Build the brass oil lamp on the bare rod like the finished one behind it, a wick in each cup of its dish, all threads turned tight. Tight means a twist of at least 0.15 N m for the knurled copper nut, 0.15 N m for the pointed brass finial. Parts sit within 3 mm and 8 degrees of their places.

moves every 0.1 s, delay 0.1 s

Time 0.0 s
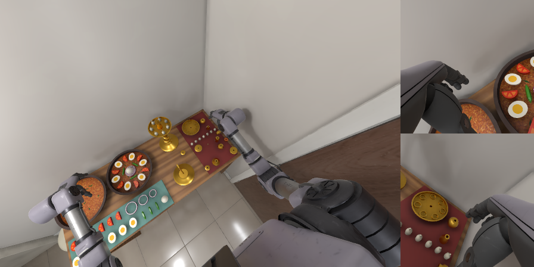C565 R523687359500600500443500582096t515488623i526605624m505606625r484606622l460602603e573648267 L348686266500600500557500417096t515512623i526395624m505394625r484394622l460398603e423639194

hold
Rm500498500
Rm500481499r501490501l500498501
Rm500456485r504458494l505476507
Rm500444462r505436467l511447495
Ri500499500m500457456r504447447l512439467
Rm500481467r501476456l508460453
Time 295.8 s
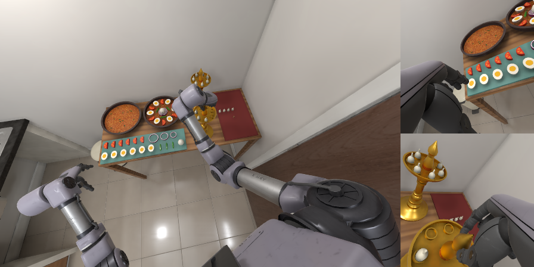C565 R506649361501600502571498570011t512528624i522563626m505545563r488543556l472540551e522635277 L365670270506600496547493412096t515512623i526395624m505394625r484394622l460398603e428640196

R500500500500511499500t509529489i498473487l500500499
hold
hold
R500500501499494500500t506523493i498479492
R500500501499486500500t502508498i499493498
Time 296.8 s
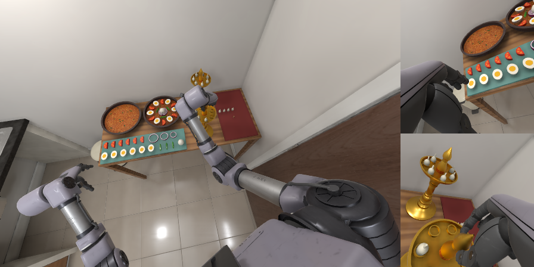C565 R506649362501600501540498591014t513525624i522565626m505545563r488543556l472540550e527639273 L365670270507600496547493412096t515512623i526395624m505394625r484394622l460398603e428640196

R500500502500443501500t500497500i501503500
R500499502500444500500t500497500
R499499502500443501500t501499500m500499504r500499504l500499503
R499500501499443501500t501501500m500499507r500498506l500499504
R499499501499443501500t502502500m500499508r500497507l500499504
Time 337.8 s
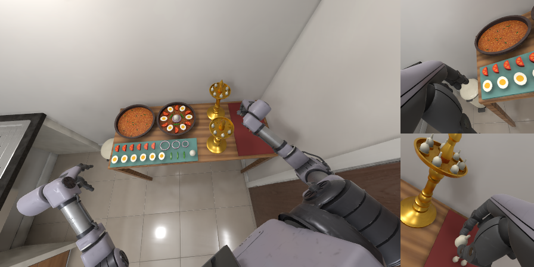C564 R563667365500600504505496600004t514534624i522561625m505545563r488542556l472539551e610633272 L366669272507600496547493412096t515512623i526395624m505394625r484394622l460398603e429639198

R465462462499492501500
R467469461499492501500
R473482466499493500500
R479495472500494500500
R486506482499495500500
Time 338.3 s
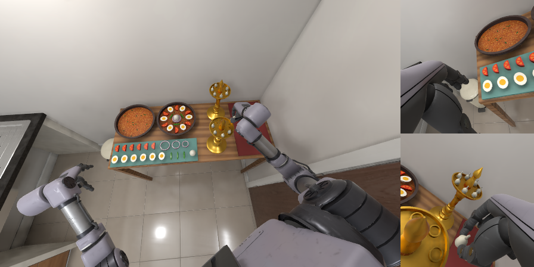C564 R546652345500600504490496599004t514534624i522561625m505545563r488542556l472539551e597643264 L366669272506600496547493412096t515512623i526395624m505394625r484394622l460398603e429639198

R491510490499497500500
R495507497
hold
hold
hold
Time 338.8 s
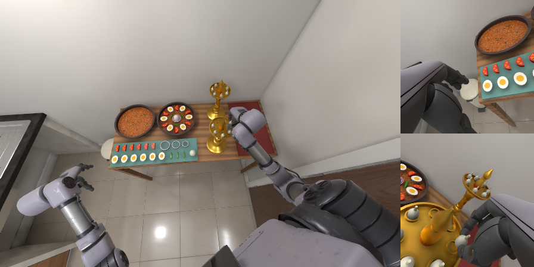C564 R543655342499600503487497599004t514534624i522561625m505545563r488542556l472539551e592646260 L366669272506600496547493412096t515512623i526395624m505394625r484394622l460398603e429639198

hold
R500504500
R500508499
R500511499
R500511499
R500510500t504509497i499489496r500501499l500501500
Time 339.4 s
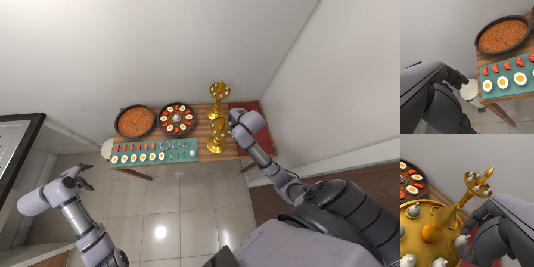C564 R543658342500600503487497599004t514534624i522561625m505545563r488542556l472539551e591646258 L366669272507600496547493412096t515512623i526395624m505394625r484394622l460398603e429639198

R500509500
R500506500
hold
hold
hold
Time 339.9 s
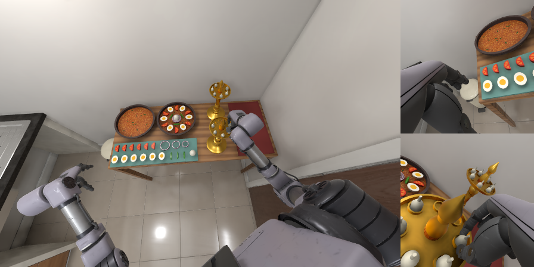C564 R543662342499600503487497599004t516533624i522560625m505545563r488543555l472540551e591647255 L366669272507600496547493412096t515512623i526395624m505394625r484394622l460398603e429639198

Rt501505499i500495499
Rt499500500i500500501
Rt500499500i500501500
hold
Rt501499500i500501499
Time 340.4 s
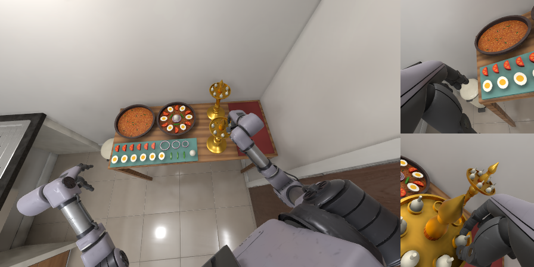C564 R543662342499600503487497599007t515532624i522562626m505545563r488543555l472540551e591647255 L366669272507600496547493412096t515512623i526395624m505394625r484394622l460398603e429639198

Rt500499500
Rt500496500i500504500
hold
Rm500499503r500499503l500499502
Rt500498500m500499507r500497506l500498505
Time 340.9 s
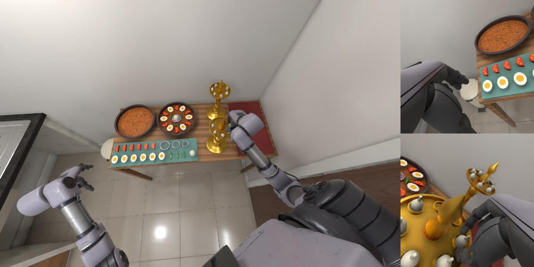C564 R543662342499600503487497599012t516528624i522566625m505545563r488543555l472540551e591647255 L366669272507600496547493412096t515512623i526395624m505394625r484394622l460398603e429639198

R500494500i500501500m500498507r500498507l501498506
R500483500m500500506r500498506l500499505
R501478501t499499500m500500505r500500505l500499504
R504482502500501500500
R511492506500503500500r500500502
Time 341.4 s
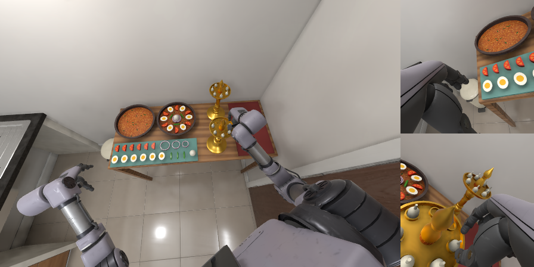C564 R544654342499600503488497599014t515527624i522567625m505543573r489540565l473537559e593645260 L366669272507600496547493412096t515512623i526395624m505394625r484394622l460398603e429639198

R521504513500507500500
R530517522500511500500
R535529530500513500500
R534537535500511500500
R531543536500507500500
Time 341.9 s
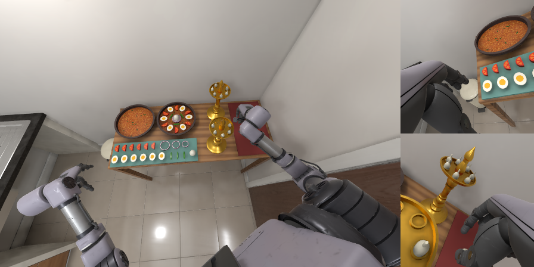C564 R558663353500600503504497600014t515526624i522567625m505543574r489540566l473537559e608636266 L366669272507600496547493412096t515512623i526395624m505394625r484394622l460398603e429639198

R528546534501502500500
R527548532501496500500
R528549529501492500500
R531548527501489500500
R534548525501488500500
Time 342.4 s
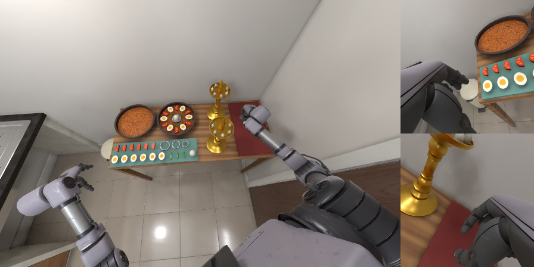C564 R573688370500600502500498600014t515526624i522567625m505543574r489540566l473537559e609634270 L366669272506600496547493412096t515512623i526395624m505394625r484394622l460398603e429639198

R537547523501490500500
R534541520501493500500
R528535517501495500500
R519525513
R510515508
